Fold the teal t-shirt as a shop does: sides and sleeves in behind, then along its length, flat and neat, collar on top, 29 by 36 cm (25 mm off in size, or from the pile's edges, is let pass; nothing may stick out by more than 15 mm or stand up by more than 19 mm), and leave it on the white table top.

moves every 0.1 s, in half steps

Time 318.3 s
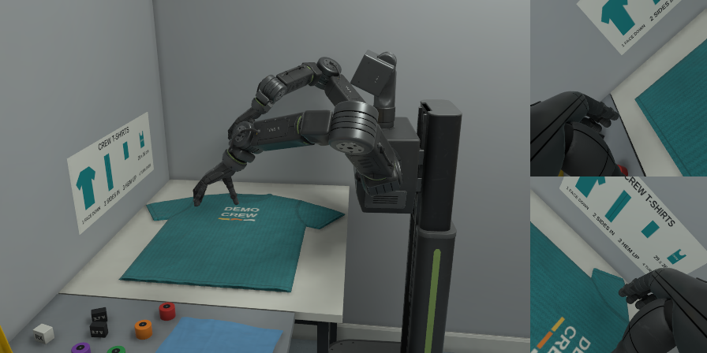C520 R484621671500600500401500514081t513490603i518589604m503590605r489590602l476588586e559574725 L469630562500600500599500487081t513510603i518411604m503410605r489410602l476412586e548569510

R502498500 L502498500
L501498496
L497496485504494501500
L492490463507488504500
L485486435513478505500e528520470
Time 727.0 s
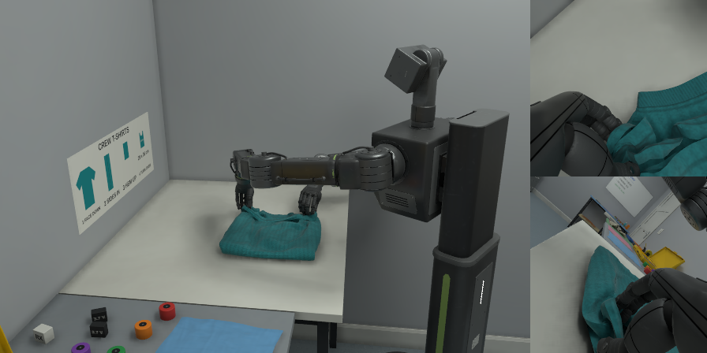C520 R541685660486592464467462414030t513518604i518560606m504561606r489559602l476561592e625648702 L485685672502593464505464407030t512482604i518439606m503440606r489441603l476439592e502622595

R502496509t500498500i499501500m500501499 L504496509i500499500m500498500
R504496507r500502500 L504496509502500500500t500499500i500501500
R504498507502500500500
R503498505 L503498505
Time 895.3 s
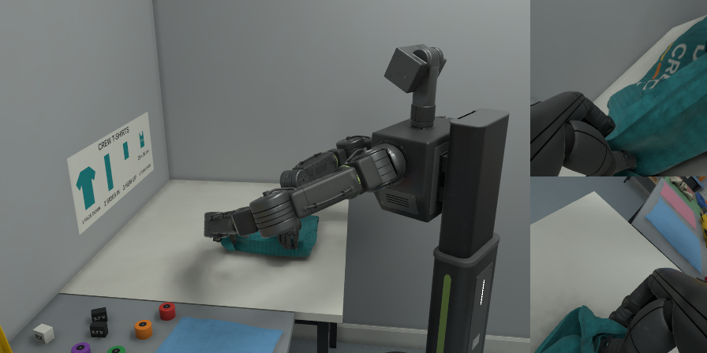C520 R521684595503599510475511404003t513519604i517534602m503535603r489538602l477540592e575632665 L475683613507591540485541410001t513470605i517457606m503458608r489460602l476460592e506622521

R502504490 L503504497
hold
hold
hold
L502498500
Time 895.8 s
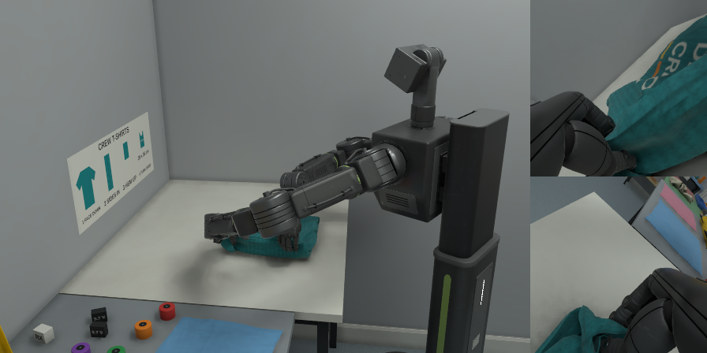C520 R521684593503599510475510404003t513519604i517534603m503535603r489538602l477540592e575632665 L475684612507591540485541410001t513470605i517457606m503458608r489461602l476460592e506622521

hold
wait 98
R502498499498500501500t502525492i499493496m501499499r499504501l498503501 L501498496496500501500t504470485i499515493m501509494r499497501l499497501
R502498499495500503500t501508499i501513504m499515503r498518502l497513503 L501498494491500502500t501493497i500495500m499489500r498484502l496485503
R501498496493500502500t500489501i502534504m498536504r499533501l499527502 L501500494489500503500t500520500i501477501m499472500r498470501l498471501
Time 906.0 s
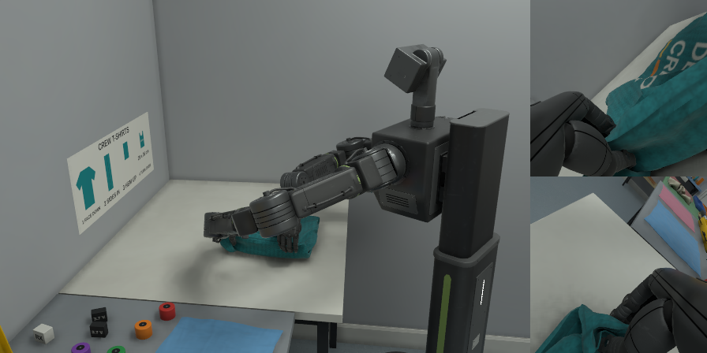C520 R521684593502600509475509404005t513521604i517538604m504539605r488543603l475544593e575633665 L475684612506592539485539409002t513469605i517455606m505455607r488456604l475456593e506621520

R501498496493500502500t500481501i500534503m500533502r500532499l501530499 L501500494487500503500t500529500i501469500m498469498r501469499l501472499
R501500496491500502500t499479501i499526500m501523499r502518498l502523497 L502500492487500503500t500531499i500473498r501482498l504478497
R501500496491500502500t500489500i499515498m501512498r502509498l502512497 L500498492487500503500t500516499i500486498r502491498
R501500496491500502500i500507498m500506498r501504499l501507498 L502500492487500503500t500504499r501495499l502494498
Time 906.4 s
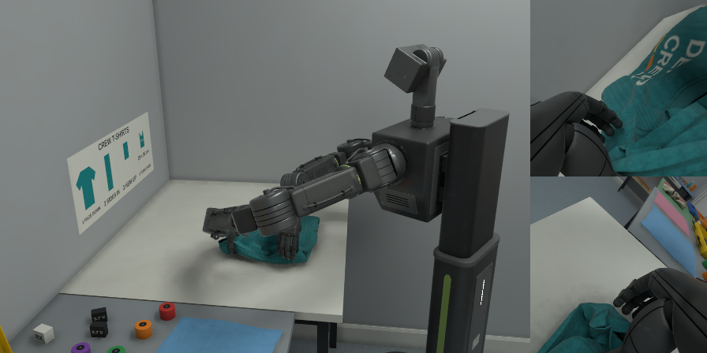C520 R520684592501600504475504403058t513503605i517574606m503573606r489574602l477574592e576634666 L475685610505595531485531406061t513498604i518424605m503425606r489427602l476425592e506620520

R501498496493500502500m500504499 L500498492487500503500l501497499
R500498498493500502500 L500498492487500503500
R502498499493500504500 L500498492485500503500
R503500497491500504500 L502500492485500503500
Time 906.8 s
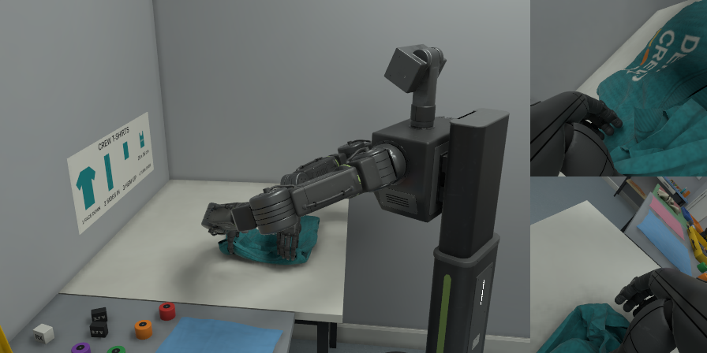C520 R520684592500600500475500403061t513502605i518576605m503576605r489576602l477578591e577636666 L474685609504597524484524404060t513497604i518424605m503424605r489424602l477423591e506620520

R503500497491500502500 L502500492485500503500
R501500496491500502500 L502500492487500503500
R501500496493500502500 L502500492487500503500
R501498496493500502500 L502500492487500503500
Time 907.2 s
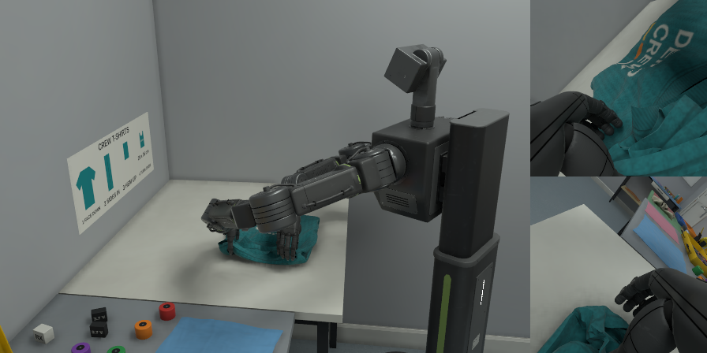C520 R520685591499600495475495403061t513502605i518576605m503576605r489576602l477578591e578638667 L474685607503599516484517403060t513497604i518424605m503424605r489424602l477423591e505619521

R501498496491500502500 L499498494487500503500
R501498496491500502500 L501500494487500503500
R501500496491500502500 L502500492487500503500
R501500496493500504500 L502500492487500503500
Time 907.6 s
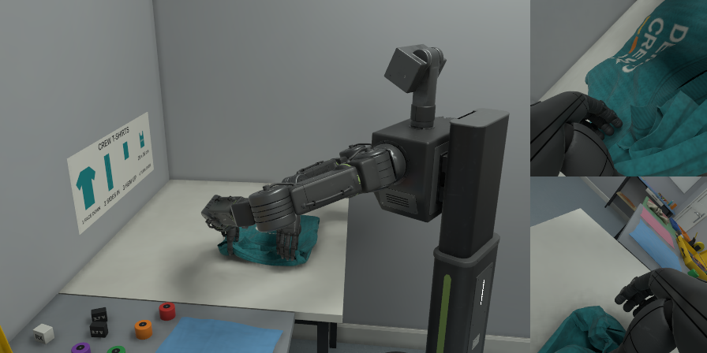C520 R520685590498600491475490404061t513502605i518576605m503576605r489576602l477578591e579640667 L474686606501600509484509402060t513497604i518424605m503424605r489424602l477423591e505618521

R503500497493500502500 L500498492485500503500
R503500497493500502500 L502498492485500503500
R502500499491500502500 L501498494487500503500
R500498498 L501500494
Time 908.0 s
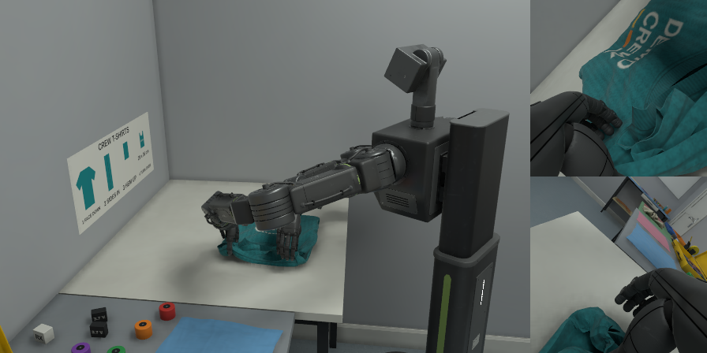C520 R520685590497599487475486404061t513502605i518576605m503576605r489576602l477578591e580641667 L474686604500600502484502401060t513497604i518424605m503424605r489424602l477423591e505618522

hold
R502498499
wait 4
L504498501
hold
hold
L504498501
hold
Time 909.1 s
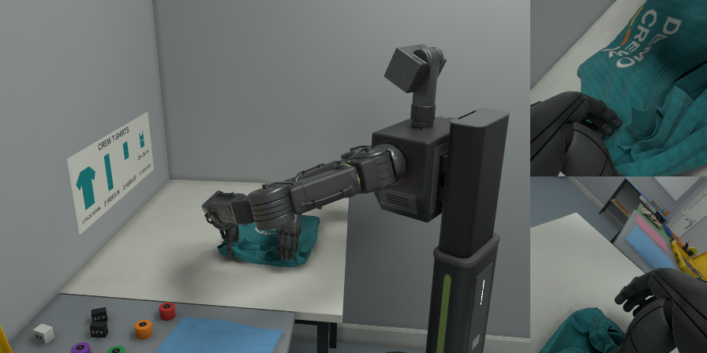C520 R519685589496599485475485404061t513502605i518576605m503576605r489576602l477578591e580642667 L474686604500600501484500401060t513497604i518424605m503424605r489424602l477423591e504618522

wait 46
R502498499 L502498499498500500500
R501500496 L503498495496500501500
R502500492498500501500 L504500491493500502500
R500502490 L503500486491500502500
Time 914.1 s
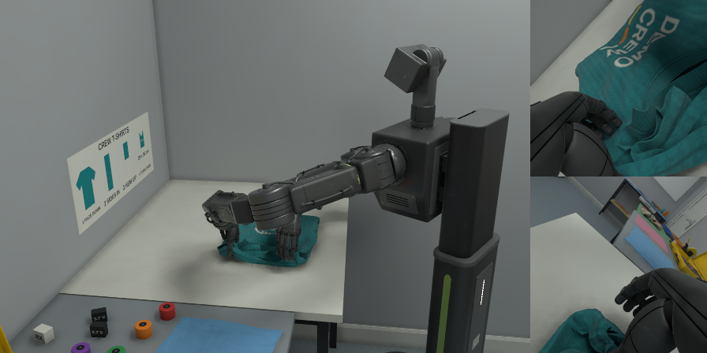C520 R519685589496599485475484404061t513502605i518576605m503576605r489576602l477578591e580642667 L474686603499600498484498401060t513497604i518424605m503424605r489424602l477423591e505618522

R499502485495500503500 L502500482489500502500
R498500481 L501498478487500501500
R499500477495500503500 L500498473489500502500
R498498475496500501500 L497498468491500502500
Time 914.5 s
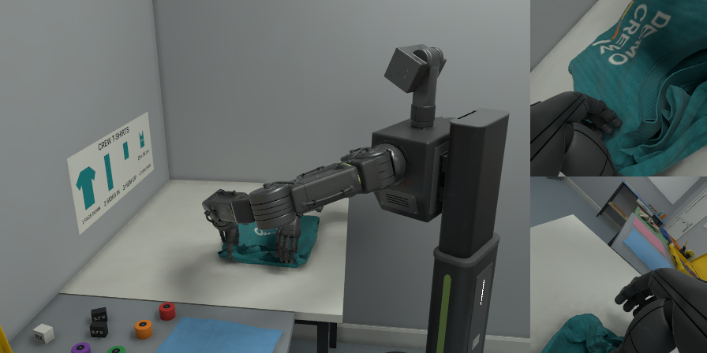C520 R519685586495598483476482405061t513502605i518576605m503576605r489576602l477578591e580643665 L474686600499600492484492402060t513497604i518424605m503424605r489424602l477423591e505617521

R499498471496500501500 L496498464
R497498468496500501500 L495498462496500501500
R499498469496500501500 L494498464496500501500
R499498471496500501500 L496498466
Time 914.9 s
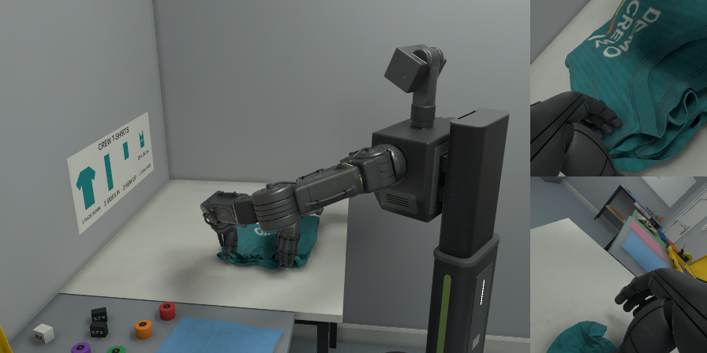C520 R518685581495598481476480405061t513502605i518576605m503576605r489576602l477578591e579644662 L473686594499599490484490402060t513497604i518424605m503424605r489424602l477423591e507616518

R499498477 L497498470496500501500
R500498484498500501500 L497498477
R500498490
hold
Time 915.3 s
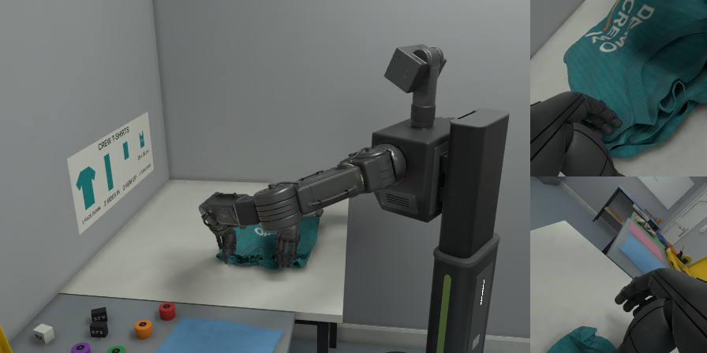C520 R518685578495598479476478405061t513502605i518576605m503576605r489576602l477578591e578645660 L472686590498599488484488402060t513497604i518424605m503424605r489424602l477423591e508616516

R503498497
hold
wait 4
R504486501
R503472503
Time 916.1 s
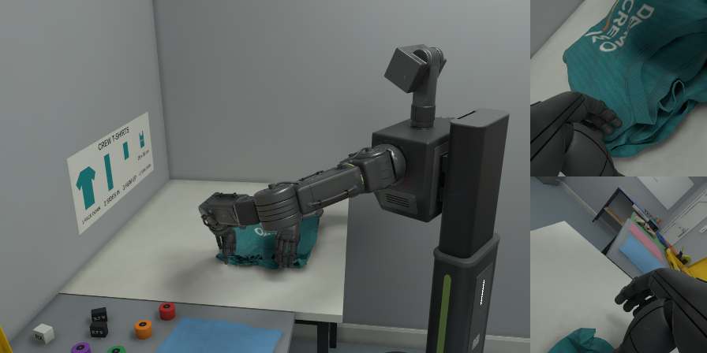C520 R518685578495598479476478405061t513502605i518576605m503576605r489576602l477578591e578645660 L472686590498599488484488402060t513497604i518424605m503424605r489424602l477423591e508616516

R504460509
R506456518e497474522
R512462536
R518472554502500500500
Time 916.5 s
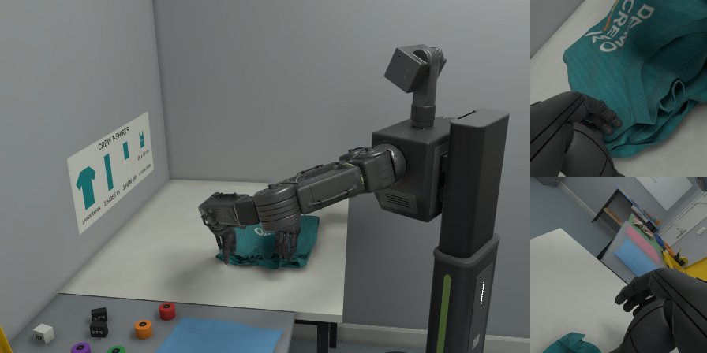C520 R518678580494598479476478405061t513502605i518576605m503576605r489576602l477578591e578641663 L472686590498599488484488402060t513497604i518424605m503424605r489424602l477423591e508616516

R522480571502500499500
R524488578
R523492574502500499500
R522496563
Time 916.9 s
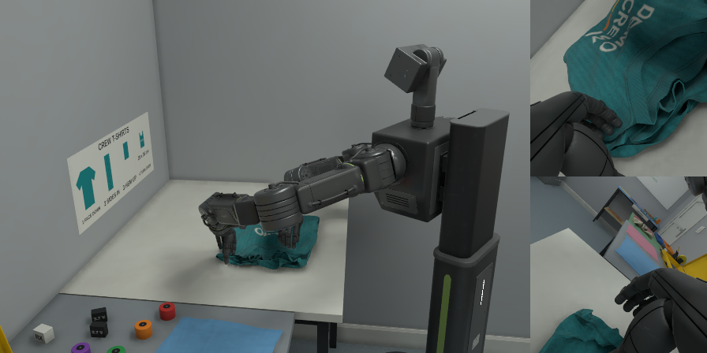C520 R521676592495598480476479405061t513502605i518576605m503576605r489576602l477578591e582640672 L472686590498599488484488402060t513497604i518424605m503424605r489424602l477423591e508616516

R515496541
R509498523
hold
hold
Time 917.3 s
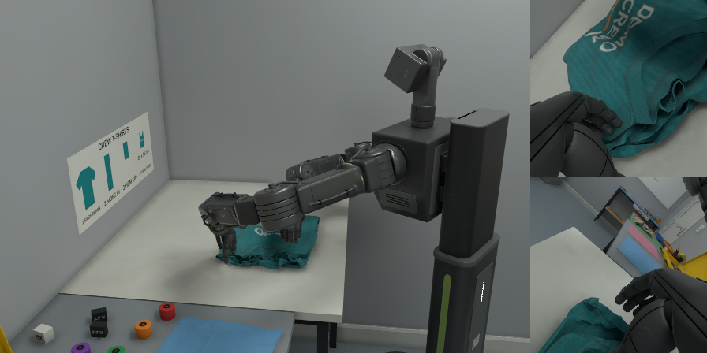C520 R523676597495598480476480405061t513502605i518576605m503576605r489576602l477578591e584641676 L472686590498599488484488402060t513497604i518424605m503424605r489424602l477423591e508616516

hold
L502484500
L502472499
L502460499502500500500
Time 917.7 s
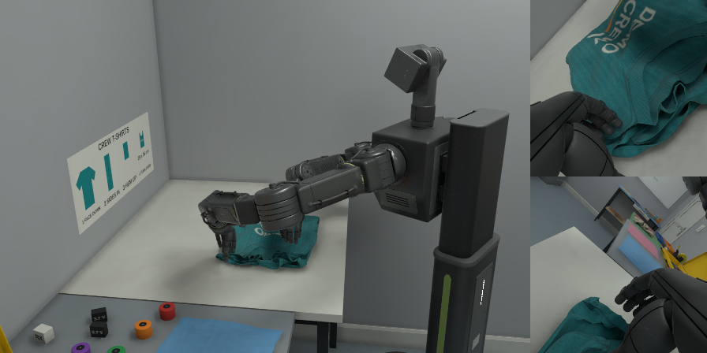C520 R523676597495598481476480405061t513502605i518576605m503576605r489576602l477578591e585641676 L472684590498599488484488402060t513497604i518424605m503424605r489424602l477423591e508615516

L507454498
L515454487506500499500
L527460474509500498500
L544466453511500498500
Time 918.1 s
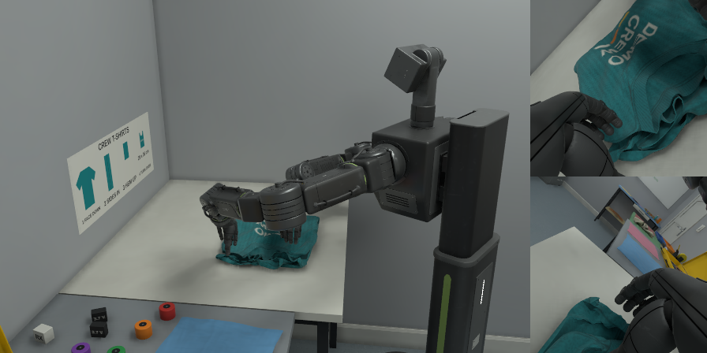C520 R523676597495598481476480405061t513502605i518576605m503576605r489576602l477578591e584641676 L474677587498600492484491402060t513497604i518424605m503424605r489424602l477423591e511614512

L558470438513500499500
L569478426511500497500
L572484425511500497500e577480428
L565492433
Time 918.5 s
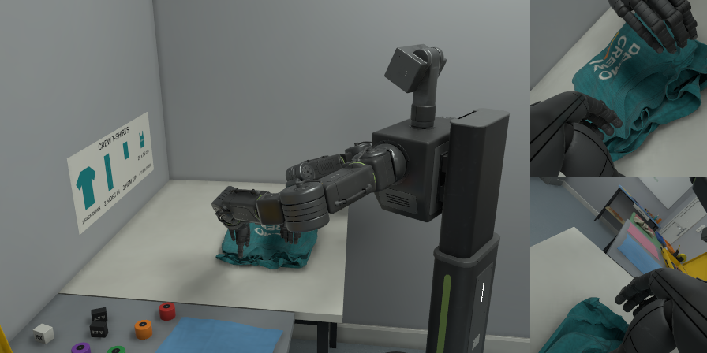C520 R523676597495598481476480405061t513502605i518576605m503576605r489576602l477578591e584641676 L485674577499600498484498401060t513497604i518424605m503424605r489424602l477423591e522609501

L554496447507500498500
L537498466
hold
hold
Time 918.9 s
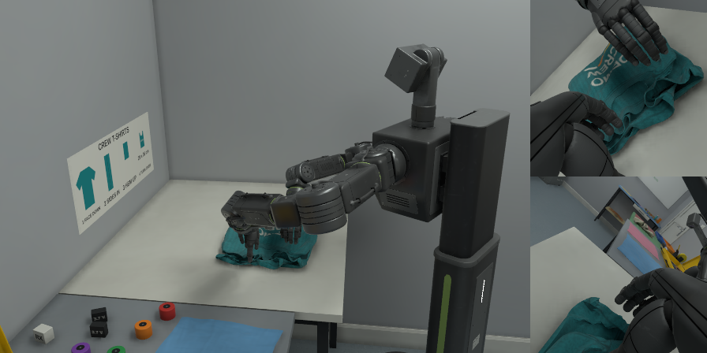C520 R523676597495598481476480405061t513502605i518576605m503576605r489576602l477578591e585641676 L490674571500600500484500401060t513497604i518424605m503424605r489424602l477423591e530608496

hold
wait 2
R503498503 L501498502 B500500501
R504498507500502500500 L502498509500502500500 B500500504
R503500511500504500500 L501498515500504500500 B500500508
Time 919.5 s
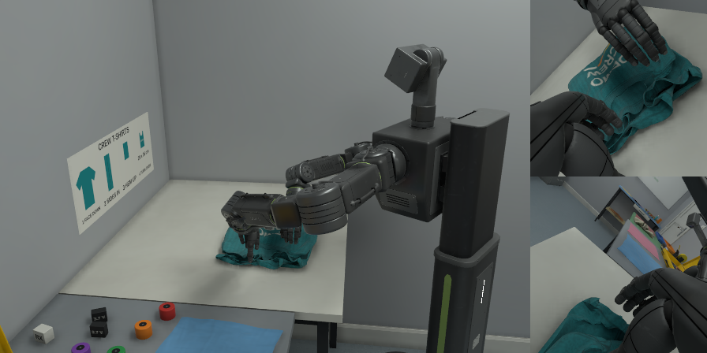C520 R523676597495598481476480405061t513502605i518576605m503576605r489576602l477578591e584641676 L490674571500600500484500401060t513497604i518424605m503424605r489424602l477423591e530608495

R505500515500506500500 L501498523500506500500 B500500510
R505500522500506500500 L499498529500506500500 B500500513
R506498526500508500500 L500498535500508502500 B500500515
R507498530500508500500 L499498539500508502500 B500500517
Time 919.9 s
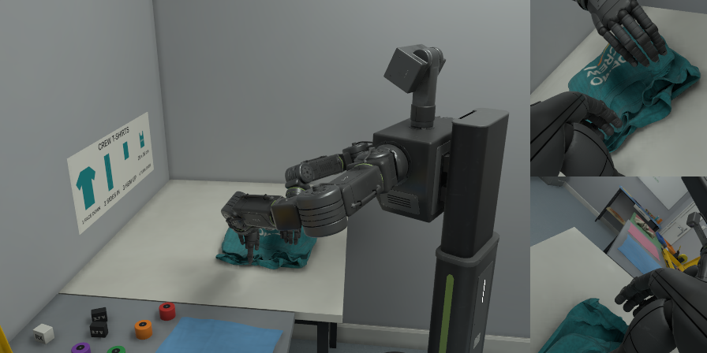C520 R522676596495598481476480405061t513502605i518576605m503576605r489576602l477578591e583641677 L490674570500600500485500401060t513497604i518424605m503424605r489424602l477423591e530609494

R509498533500510500500 L499498545500510502500 B500500519
R510500537500512500500e518492529 L498498549500510500500 B500500521
R509498539500512500500 L500498553500512500500 B500500522
R509498541500512500500 L499498555500512500500 B500500523
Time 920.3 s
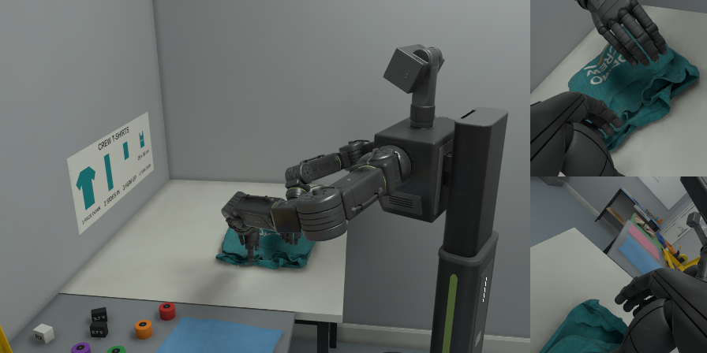C520 R523676596496598480476480405061t513502605i518576605m503576605r489576602l477578591e580640680 L490674570500600500485500401060t513497604i518424605m503424605r489424602l477423591e530610492

R509498541500512500500 L499500557500512500500 B500500523
R509498541500512502500 L499500555502512500500 B500500522
R509498541500512500500 L499498555502512500500 B500500522
R509500539500512500500 L498498553500512500500 B500500521
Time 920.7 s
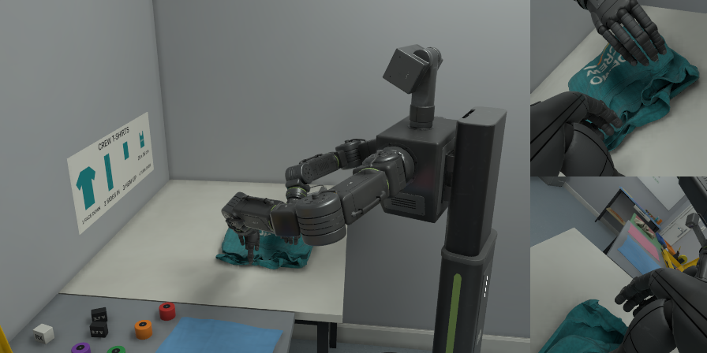C520 R523676596495598480477480405061t513502605i518576605m503576605r489576602l477578591e577640683 L490674570500600500485500401060t513497604i518424605m503424605r489424602l477423591e529612491

R508500537500510500500 L498498551500512500500 B500500520
R508500535500510500500 L499498547500510502500 B500500518
R507498532500510500500 L500498543500508502500 B500500516
R508498527 L499498537500508502500 B500500514
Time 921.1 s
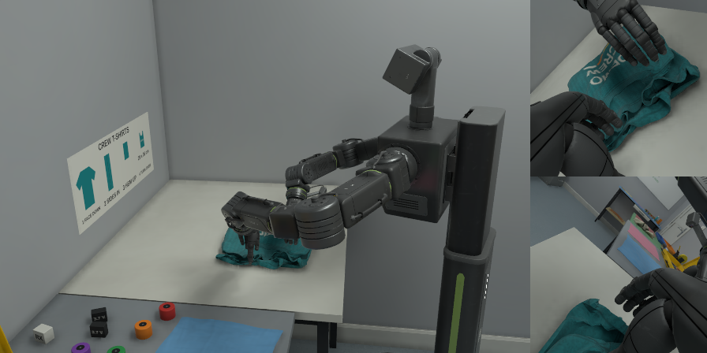C520 R522676596495598480476480405061t513502605i518576605m503576605r489576602l477578591e575640685 L490674570500600500485500401060t513497604i518424605m503424605r489424602l477423591e529614491

R507498522502506500500 L501498531500506500500 B500500511
R506498518 L501498523502506500500 B500500508
R503498513500504500500 L502498517 B500500506
L502498511
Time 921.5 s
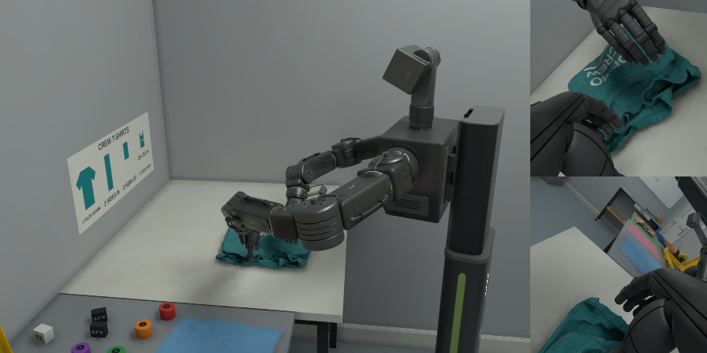C520 R523676597495598481476480405061t513502605i518576605m503576605r489576602l477578591e574639686 L490674571500600500484500401060t513497604i518424605m503424605r489424602l477423591e528615491

R503500503
hold
hold
hold
Rt500502499i500495500m500495500r500495500l500496501 L500498502
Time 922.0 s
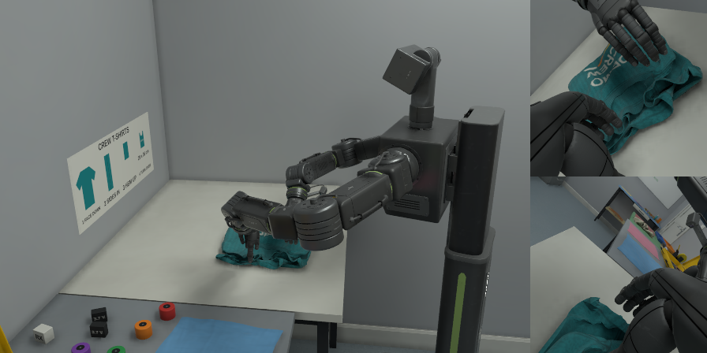C520 R523676597495598481476480405061t513502605i518576605m503576605r489576602l477578591e574639686 L490674571500600500484500401060t513497604i518424605m503424605r489424602l477423591e528615491

R502498499502500500500i500494500l500495501 L495498505498500500500
Rt500503499i500494500m500495500r500495500 L489498510498500501500
R501498496504500499500t500505500i500494500m500495500r500495500l500495500 L487498513496500501500
R501500494504500499500t500506500i500495500m500495500r500495500l500495500 L482498516496500501500
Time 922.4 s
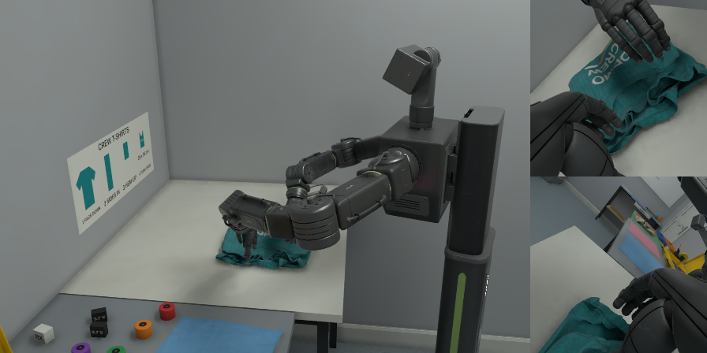C520 R523676597495598482475482405049t513507604i518568605m503569605r489569602l477571592e574639686 L488674573500600499484499401060t513497604i518424605m503424605r489424602l477423591e527615493

R501500494504500499500t500506500i500495500m500495500r500495500 L479498520494500501500
R502500492506500499500t500505500i500495500m500495500r500495500l500496500 L476498521493500502500
R502500492506500499500t500505500i500495500m500495500r500495500l500496500 L476500521493500502500
R502502492507500498500t500505500i500495500m500495500r500495500l500496500 L479500520493500502500
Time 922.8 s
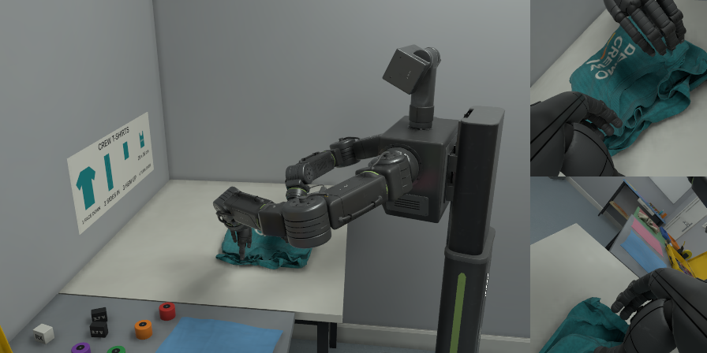C520 R522676595496599485475485404037t513513604i518562605m503563605r489563602l477565592e572638684 L484674575499600496484495401060t513497604i518424605m503424605r489424602l477423591e523616497

R502502492i500496500m500495500r500495500l500496500 L479500520
R502502492506500499500t499504500i500496500m500495500r500495500l500495500 L481500518494500501500
R502502492506500499500t499504500i500496500m500495500r500495500l500495500 L483500519494500501500
R500504490506500499500t500504500i500496500m500495500r500495500l500495500 L483500519493500502500
